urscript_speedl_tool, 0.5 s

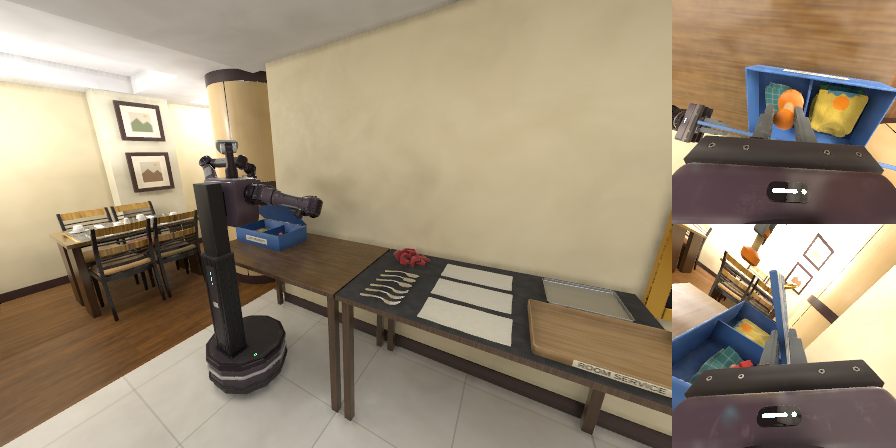R -341 379 1824, -84 -1 54, 40 -69 60, 13. L -576 284 1812, 17 98 -12, -82 21 54, 28. Base. Camera 656, -1 26 96, 100 3 0

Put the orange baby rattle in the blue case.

speedl(in_tool([-0.021, 0.125, 0.000, 0.00, -0.01, 0.57]), a=5) # right
rq_move(226) # right
speedl(in_tool([0.000, 0.000, 0.000, 0.00, 0.00, 0.00]), a=5) # left
rq_move(199) # left
set_base([0.000, 0.000, 0.000])
